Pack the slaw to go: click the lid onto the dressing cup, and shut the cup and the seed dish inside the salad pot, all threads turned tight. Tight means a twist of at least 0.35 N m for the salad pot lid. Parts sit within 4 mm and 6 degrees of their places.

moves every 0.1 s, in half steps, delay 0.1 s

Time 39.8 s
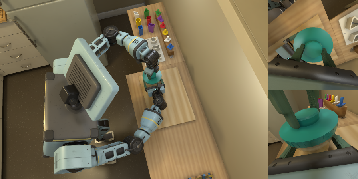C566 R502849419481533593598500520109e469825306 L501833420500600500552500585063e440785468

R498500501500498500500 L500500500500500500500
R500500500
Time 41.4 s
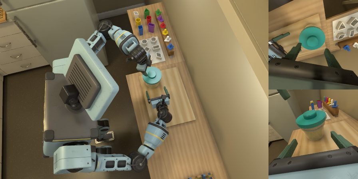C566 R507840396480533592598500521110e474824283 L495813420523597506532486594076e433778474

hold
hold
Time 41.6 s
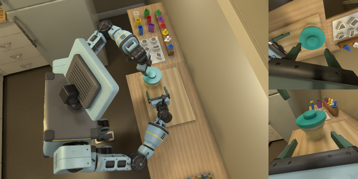C566 R507840396480533592598500521110e474824283 L495813420523597506533486594076e433778474

hold
hold
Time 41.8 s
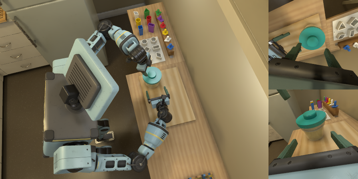C566 R507840396480533592598500521110e474824283 L495813420523597506533486594076e433778474

hold
hold
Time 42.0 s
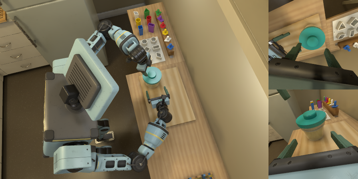C566 R507840396480533592598500521110e474824283 L495813420523597506533486594076e433778474

done
